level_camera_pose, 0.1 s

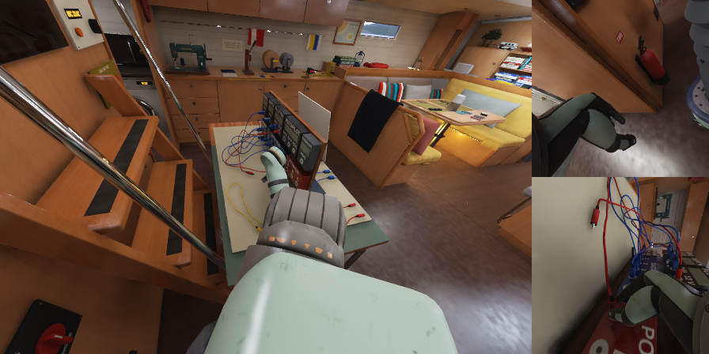R 121 507 632, 61 75 23, -35 0 94, 0, tips 11 29 104, 14 47 105, 5 37 53. L -191 878 -378, 0 100 0, 89 0 -46, 13, tips 13 -21 105, 13 -57 105, 5 -37 62. Base. Head -72 40. Camera 1415, 6 66 75, 100 -8 0
R530627408561575523465500594000t500500500i500500500m500500500 L452720155500600500589500454013t500500500i500500500m500500500 B500500500 E500500

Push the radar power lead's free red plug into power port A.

R532627408562575523465500594000t505536479i508465475 L452719155500600500589500454013
